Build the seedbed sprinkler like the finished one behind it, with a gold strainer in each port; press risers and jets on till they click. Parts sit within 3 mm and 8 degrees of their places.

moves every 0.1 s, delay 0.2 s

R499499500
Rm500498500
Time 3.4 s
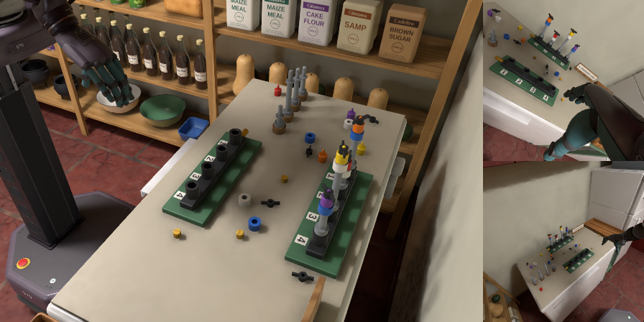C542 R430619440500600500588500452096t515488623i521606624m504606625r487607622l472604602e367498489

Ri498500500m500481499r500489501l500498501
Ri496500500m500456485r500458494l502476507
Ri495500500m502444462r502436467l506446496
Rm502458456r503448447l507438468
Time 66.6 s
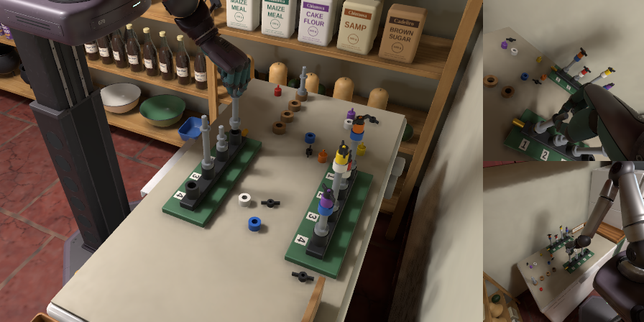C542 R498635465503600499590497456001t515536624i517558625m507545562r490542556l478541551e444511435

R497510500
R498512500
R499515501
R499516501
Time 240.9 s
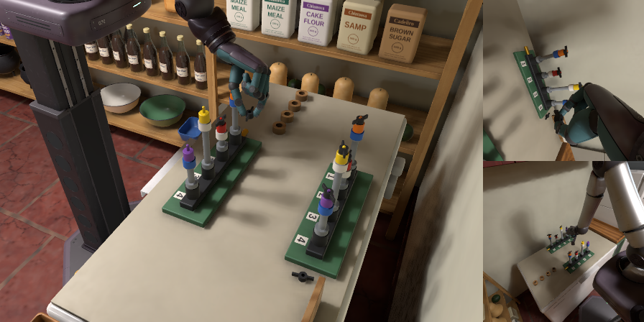C542 R500624426494585448599497484004t515533624i516560625m507544563r490543556l478542551e455494467

R435508478500517500500t499503499i501494498e490502481
R448517480500515500500t499503500i501495499m499500502r500499502l501499502e500512476
R464524485500512501500m499499503e509520475
R480521491i501496499m500499504r500499503l501499502e512518482
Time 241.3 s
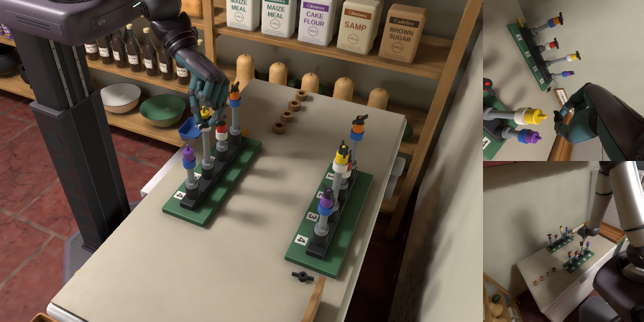C542 R479626419485585450594496465005t514532624i516560625m507545563r490543557l478542551e451494462

Rl500499502
hold
hold
hold
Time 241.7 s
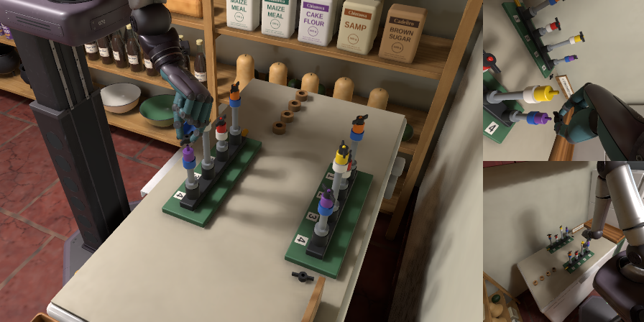C542 R474631417481585451591497459005t514532625i516560626m507544567r490542560l478540554e454499457

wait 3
R500500501
hold
hold
R499500501
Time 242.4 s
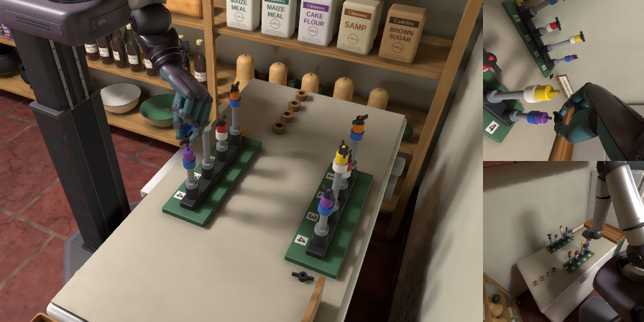C542 R474631417481585451591497459005t514532625i516560626m507544567r490542560l478540554e454499457

Rt501505499r500500501
hold
hold
R499502500
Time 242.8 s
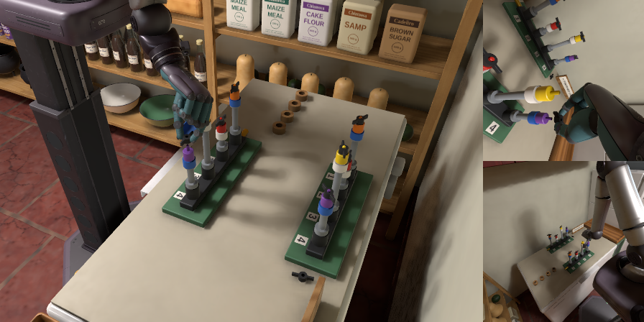C542 R474632417481585451591497459005t515532625i516560626m507544567r490542560l478540554e454499457

R499505501
R499508501
R499510501
R499512500
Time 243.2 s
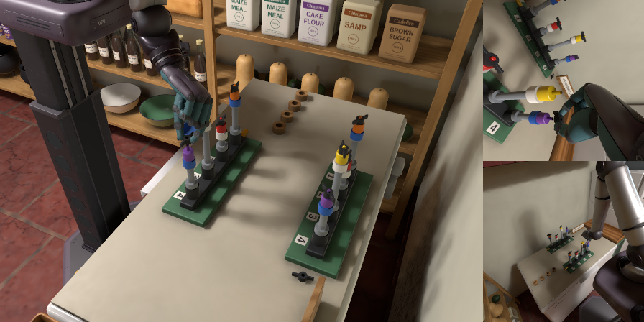C542 R474633417481585451591497459005t515532625i516560626m507544567r490542560l478540554e455500456

R498513500t501503499i500497499
R499510500t500501500i500499500
R499506500t500499500i500501500
Rt500497500i500503500
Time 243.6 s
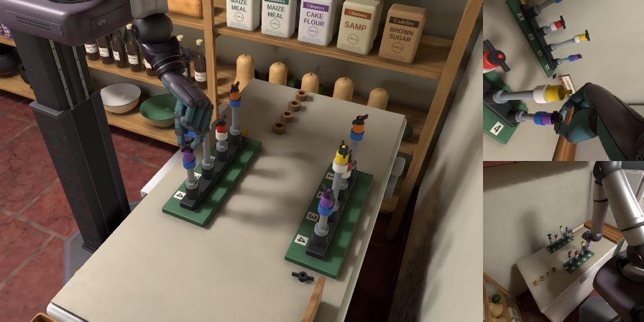C542 R474637417481585451591497459006t515532625i516561626m507544567r490542560l478540554e458504454

Rt500495500i500505500
Rt500495500i499505500m500500502r500500502l500500502
Rt500497500r500498503
Rr500498503l500500503
